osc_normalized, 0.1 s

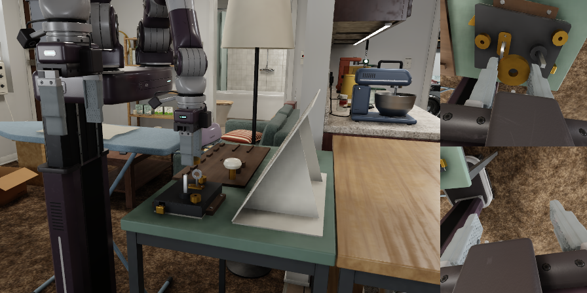R 189 -478 248, 1 1 -100, 0 -100 -1, 94. L 302 -201 116, 0 2 -100, -9 -100 -2, 42. Base. Camera 532 -983 352, -19 95 -25, 98 20 1

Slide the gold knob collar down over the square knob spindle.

[0.000, 0.000, 0.000, 0.000, 0.000, 0.000, -1.00, -0.006, -0.063, -0.016, 0.000, 0.000, 0.000, 0.33, 0.000, 0.000, 0.000]
